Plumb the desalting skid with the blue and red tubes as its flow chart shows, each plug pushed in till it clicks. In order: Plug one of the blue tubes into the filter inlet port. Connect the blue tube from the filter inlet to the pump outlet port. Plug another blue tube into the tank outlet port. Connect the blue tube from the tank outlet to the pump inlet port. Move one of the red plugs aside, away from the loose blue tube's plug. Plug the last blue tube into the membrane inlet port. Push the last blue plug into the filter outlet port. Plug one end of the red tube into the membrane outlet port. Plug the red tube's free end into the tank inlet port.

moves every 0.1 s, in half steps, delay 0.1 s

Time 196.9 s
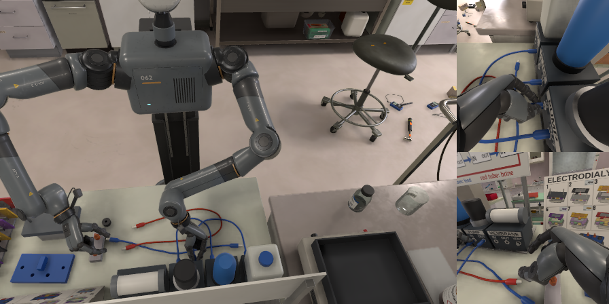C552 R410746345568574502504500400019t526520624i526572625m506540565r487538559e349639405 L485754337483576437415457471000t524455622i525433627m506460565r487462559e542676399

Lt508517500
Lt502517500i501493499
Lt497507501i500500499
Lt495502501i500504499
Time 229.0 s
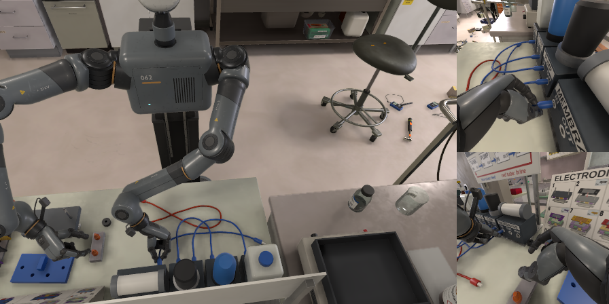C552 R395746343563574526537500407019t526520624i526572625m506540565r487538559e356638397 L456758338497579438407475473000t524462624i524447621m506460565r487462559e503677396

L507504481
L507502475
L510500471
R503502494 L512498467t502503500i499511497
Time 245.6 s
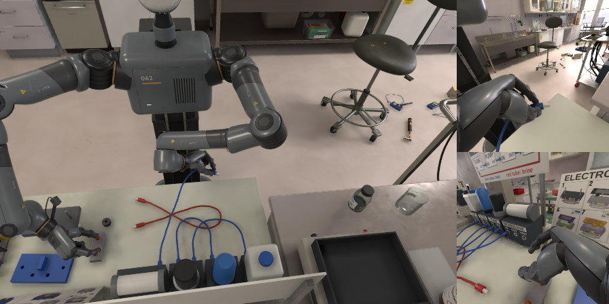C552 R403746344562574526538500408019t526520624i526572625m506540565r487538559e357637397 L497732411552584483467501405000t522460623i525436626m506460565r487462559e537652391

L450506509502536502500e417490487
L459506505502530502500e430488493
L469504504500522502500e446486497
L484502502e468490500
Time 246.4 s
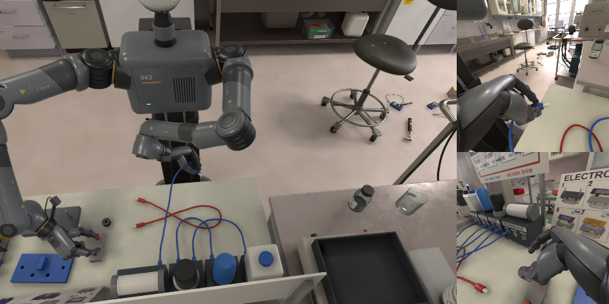C552 R403746344563574526538500408019t526520624i526572625m506540565r487538559e357637396 L484733412544584469441502420000t522460623i525436626m506460565r487462559e516649388

L505498493498504502500
L511498481495508503500
L523500463493516505500
L536502444489524507500
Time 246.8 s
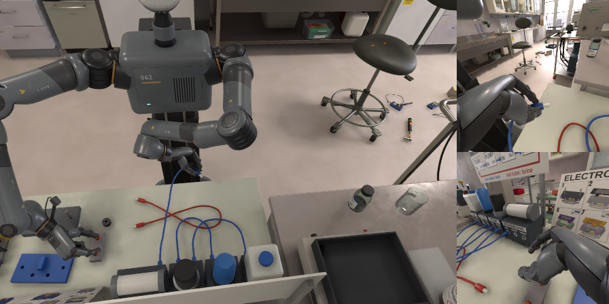C552 R403746344563574526538500408019t526520624i526572625m506540565r487538559e357637396 L484733411543584467439500421000t522460623i525436626m506460565r487462559e517648388

L541504433487528508500
L542506431487528508500
L542510429488528511500
L544512429488528511500
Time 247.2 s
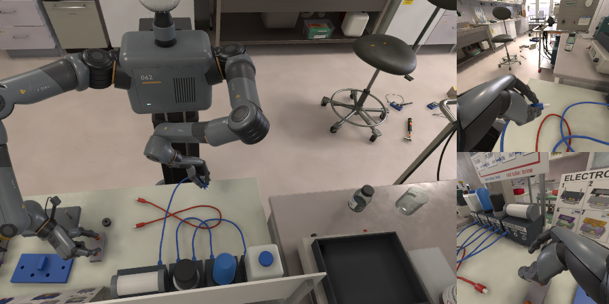C552 R403746344563574526538500408019t526520624i526572625m506540565r487538559e357637396 L492734398532583454426491433000t521460623i525436626m506460565r487462559e525642388

L544516427488526513500
L544522427488524513500e541476514
L542526425488524513500
L541530423490524515500
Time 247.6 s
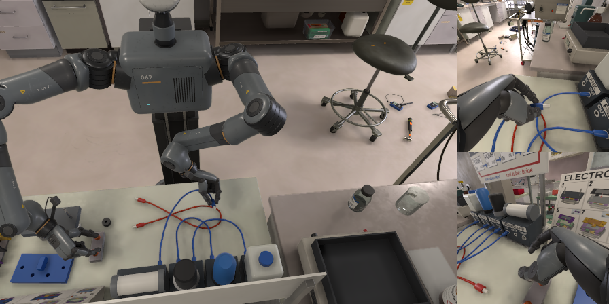C552 R403746344563574526538500408019t526520624i526572625m506540565r487538559e357638396 L502737380512580442415478452000t521460623i525435626m506460565r487462559e535636391

L539538423490524517500
L539544424490522517500e552520517
L535552424492518517500e569554526
L532556428492516517500e567566529
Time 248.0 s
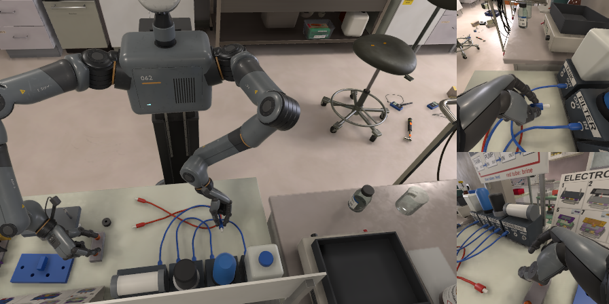C552 R403746344563574526538500408019t526520624i526572625m506540565r487538559e357637396 L508744365495577436411467468000t521460623i525435626m506460565r487462559e545636394

Re500502500 L526552441492512513500e549560527
L516540458494508511500e530548518
L507524479e518528513
hold
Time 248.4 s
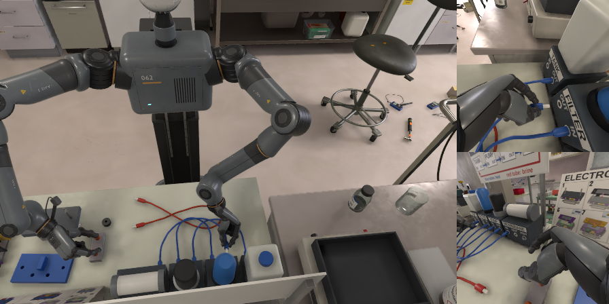C552 R403746344562574526538500408019t526520624i526572625m506540565r487538559e357638396 L514756350479572434412456480000t521460623i525435626m506460565r487462559e556649399

hold
hold
hold
hold
L499496496512496502500
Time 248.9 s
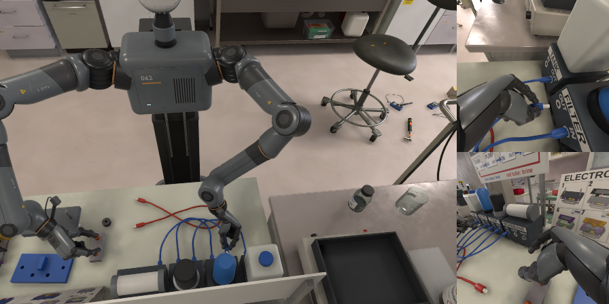C552 R403746344563574526538500408019t526520624i526572625m506540565r487538559e357638397 L514757349478571433413455480000t521460623i525435626m506460565r487462559e557650400

L497492494526490503500
L495488491532486504500
L495488493530486504500
L496494497520492503500
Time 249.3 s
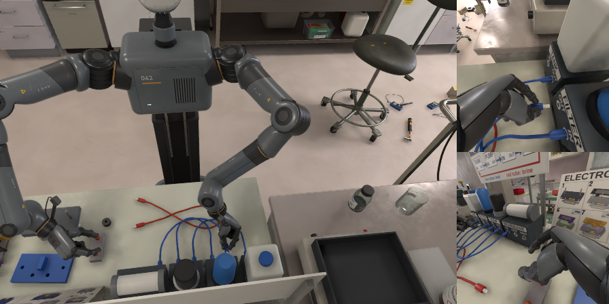C552 R403746344562574526538500408019t526520624i526572625m506540565r487538559e357638396 L514756348481580443415457468000t521460623i525435626m506460565r487462559e555647399

hold
hold
hold
hold
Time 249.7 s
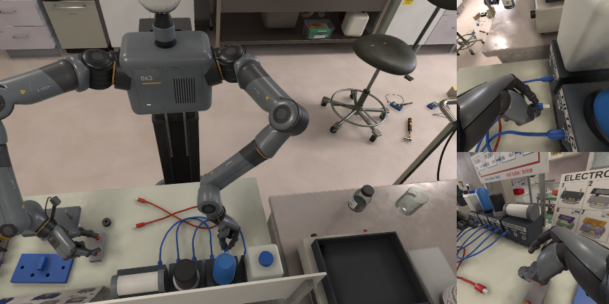C552 R403746344563574526538500408019t526520624i526572625m506540565r487538559e357638396 L513755348482585450417459461000t521460623i525435626m506460565r487462559e554645398

hold
L501500494502500500500
L502500486504498501500
L504498482504498501500
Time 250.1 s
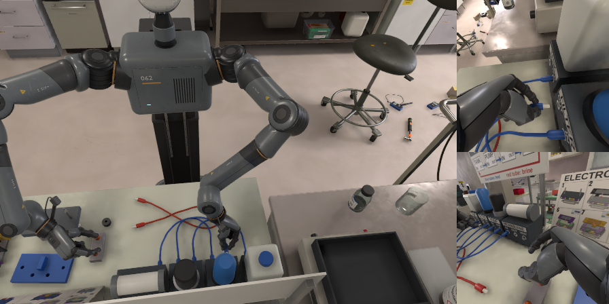C552 R403746344563574526538500408019t526520624i526572625m506540565r487538559e357638396 L514755347482585450417460461000t521460623i525435626m506460565r487462559e553645398

L504498484504498501500
L502498486
L500500488
L501500490
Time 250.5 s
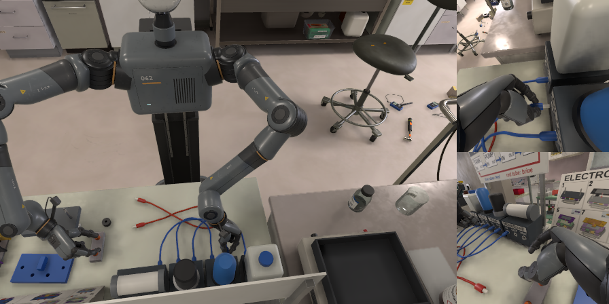C552 R403746344563574526538500408019t526520624i526572625m506540565r487538559e357638396 L514755343482586452418460459000t521460623i525435626m506460565r487462559e552645397

L501500490
hold
hold
hold
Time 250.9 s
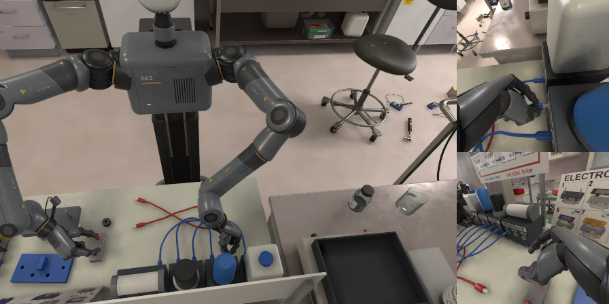C552 R403746344563574526538500408019t526520624i526572625m506540565r487538559e357638396 L514755342482586452418460459000t521460623i525435626m506460565r487462559e552646397

L501500494
L502500486
L500500484
L500498484
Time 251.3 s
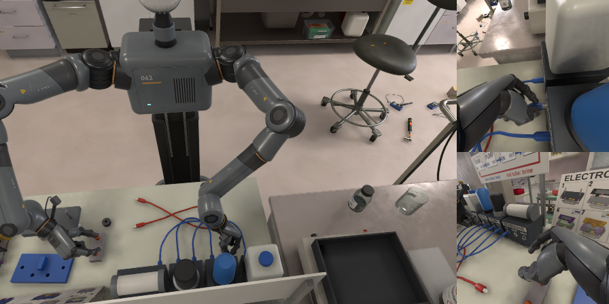C552 R403746345563574526538500408019t526520624i526572625m506540565r487538559e357638396 L515755341483586452418461459000t520458622i525434626m506460565r487462559e551646397

hold
hold
hold
L498500486
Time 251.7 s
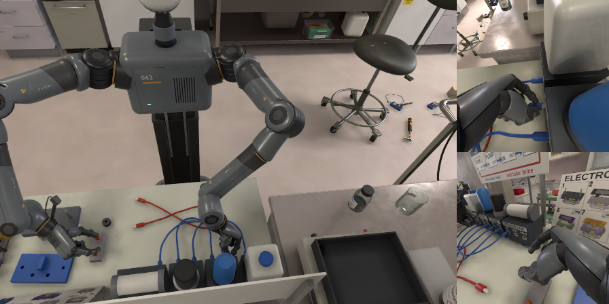C552 R403745345563574525538500408019t526520624i526572625m506540565r487538559e357638396 L515755340483586453418461459000t519458622i525434627m506460565r487462559e551646396

L498500488
hold
hold
hold
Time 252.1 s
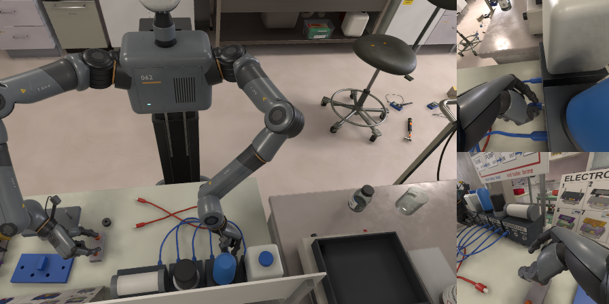C552 R403745345563574525538500408019t526520624i526572625m506540565r487538559e357638396 L515755340483586453418461458000t519457622i525434627m506460565r487462559e550647396

L499500496
L500498500
L500500500
L500500500
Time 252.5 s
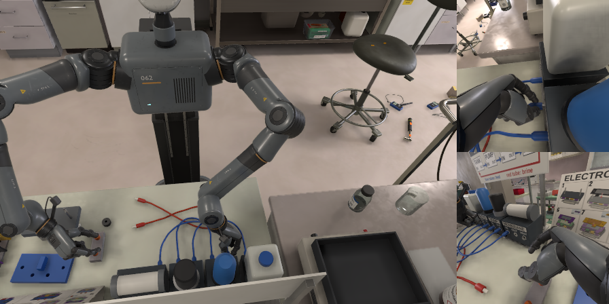C552 R403746344563574526538500408019t526520624i526572625m506540565r487538559e357638397 L515755340483586452418461459000t520458622i525434627m506460565r487462559e551646396

hold
hold
Lt509520502i501493500
Lt512519501
Lt512519500
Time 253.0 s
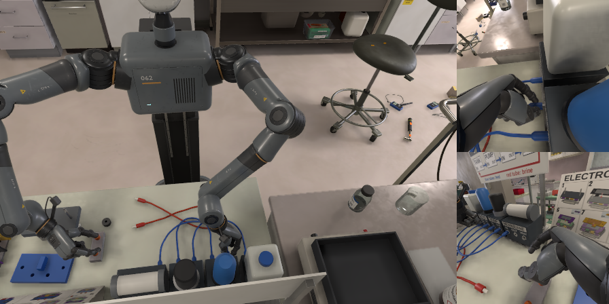C552 R403746344563574526538500408019t526520624i526572625m506540565r487538559e357638396 L515755340482586452418460459000t522460623i525433626m506460565r487462559e551646396

Lt503516499i500497499
Lt499519500i500502499
Lt495520501i500504498
Lt492514502i500504499
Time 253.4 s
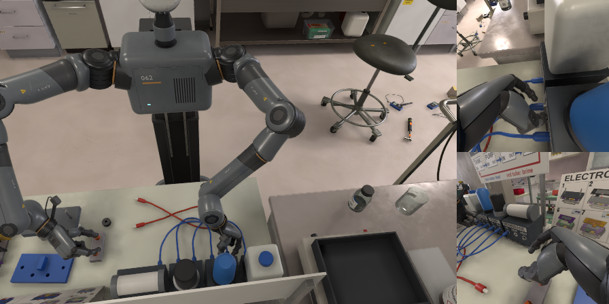C552 R403746345562574526538500408019t526520624i526572625m506540565r487538559e357638396 L515755341482586452418461459019t528479622i526428626m506460565r487462559e551646397

Lt493508502
Lt496506501
Lt501507500
Lt506509500
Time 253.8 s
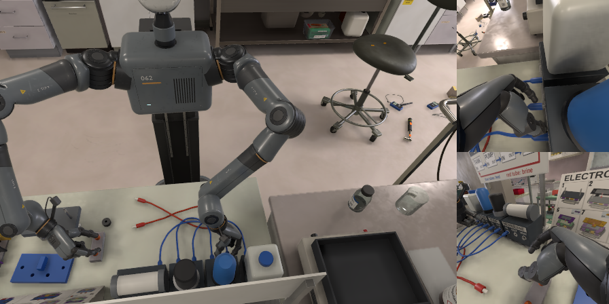C552 R403746344563574526538500408019t526520624i526572625m506540565r487538559e357638397 L515755340482586452418460459029t519491624i525432625m506460565r487462559e551646397

Lt511510499
L500500500498498500500t514511499
L497504506490496497500t516510498
L496508512483492492500t515508498
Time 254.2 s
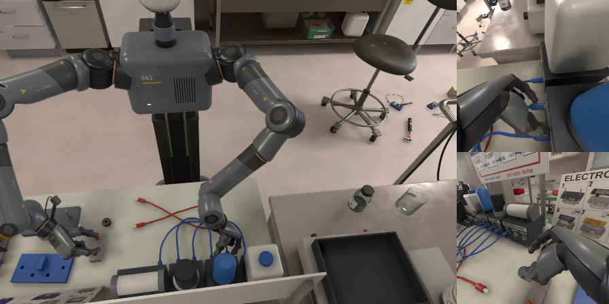C552 R403746345563574525538500408019t526520624i526572625m506540565r487538559e357638397 L515755341482586452418461459034t521497625i525432625m506460565r487462559e551647397

L498512518481488491500
L500512518481488491500t504505499
L500510512489492494500t493504500
L499504506t488504500
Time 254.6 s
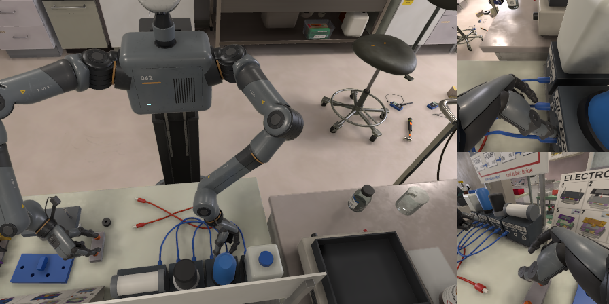C552 R403746344563574526538500408019t526520624i526572625m506540565r487538559e357637397 L514757344489581442418460459042t534504623i525432625m506460565r487462559e550649396

R502500500
Lt496501499
Lt499500499i499507500
Lt502481501i499513497
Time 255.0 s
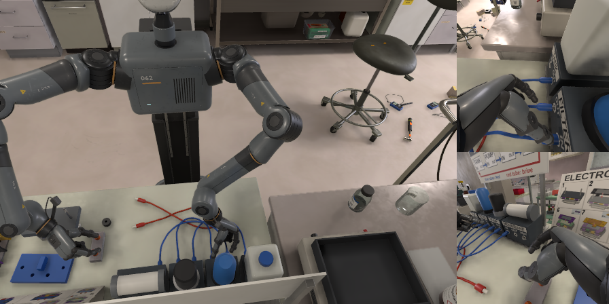C552 R403746344563574526538500408019t526520624i526572625m506540565r487538559e357638396 L514758345492579439418460459046t523508623i525432625m506460565r487462559e550650396

Lt504465503i499513497
Lt503470502i499513496
Lt503473499i499513495
R498498502 Lt502483498i499513494
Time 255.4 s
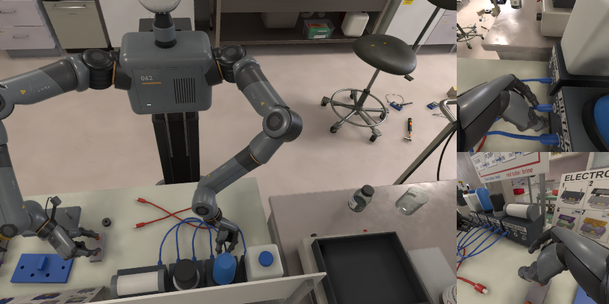C552 R403746344563574526538500408019t526520624i526572625m506540565r487538559e357638396 L514758345492579439418460459016t525485626i524444622m506460565r487462559e550650396

Lt501486498i499514493
Lt502478495
Lt503471491i499514492
Lt503470491
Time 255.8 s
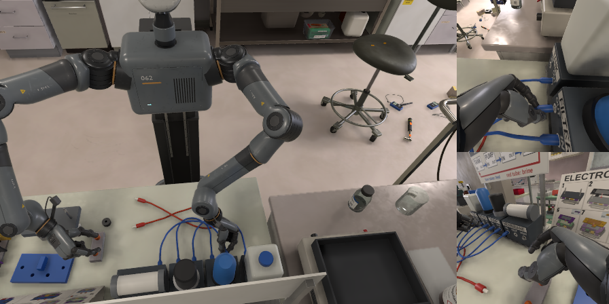C552 R403745344563574526538500408019t526520624i526572625m506540565r487538559e357637397 L514758345492579439418460459002t527472626i524448621m506460565r487462559e550650396

Lt503470490i499514493
Lt503470490i499514493
R502500500 Lt503470489i499514493
hold
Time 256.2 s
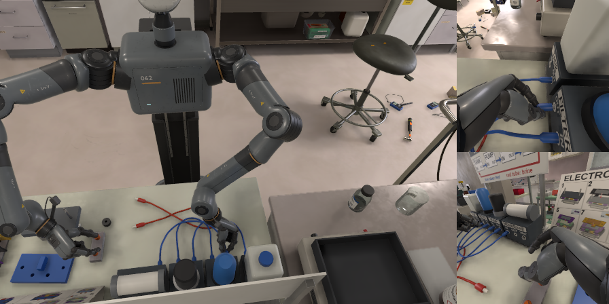C552 R403746344563574526538500408019t526520624i526572625m506540565r487538559e356637397 L514758345492579439418460459000t527467626i524444622m506460565r487462559e550650396

R502500498
L504500497
L506500489
L506500483
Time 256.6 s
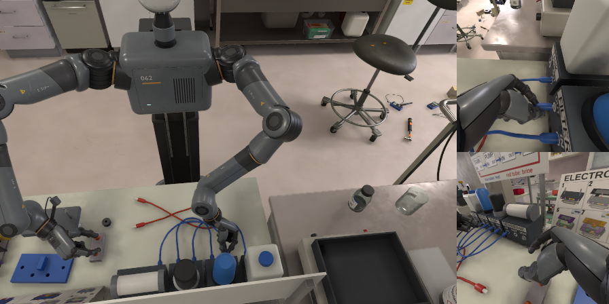C552 R403746344563574526538500408019t526520624i526572625m506540565r487538559e357638396 L514758345492579439418460459000t526466625i525442623m506460565r487462559e550650396

L505498476
R500502498 L503498474
L504498472498500500500
R501502496 L506498471
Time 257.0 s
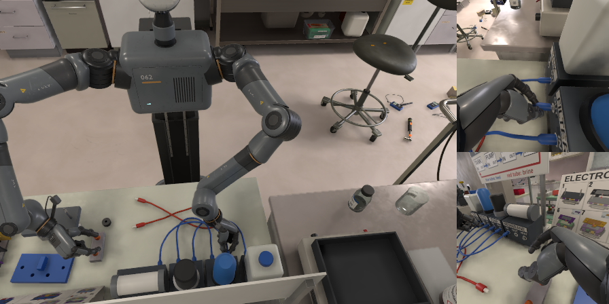C552 R403745345563574525538499408019t526520624i526572625m506540565r487538559e357638396 L514758344492580440418461459000t524464625i525440623m506460565r487462559e549650396

hold
L506500471t503499499
L506502471t503499498
Lt503497496
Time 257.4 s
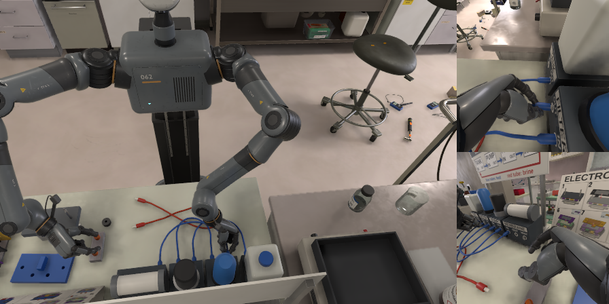C552 R403745345563574525538499408019t526520624i526572625m506540565r487538559e357637397 L514758344492580440418461459000t524464625i525440623m506460565r487462559e549651396

Lt504493495
Lt504484494
Lt505477494
hold
